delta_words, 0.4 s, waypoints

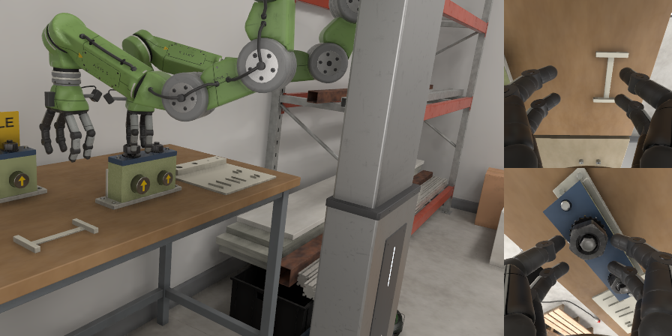R -281 278 1209, 0 100 0, -37 0 93, 51, tips 18 -33 147, 18 34 147, -18 33 146, -18 -33 147. L -397 262 1022, 1 100 0, 82 -1 -57, 70, tips 18 43 146, 18 -43 146, -18 -43 146, -18 43 147. Base. Camera 426, 2 25 97, 100 -9 0

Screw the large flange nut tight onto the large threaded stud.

R left 1 away 3 ccw 11 close 1t500500500m500500500r500500500 L right 0 open 1t500500500m500500500r500501500 B500500500
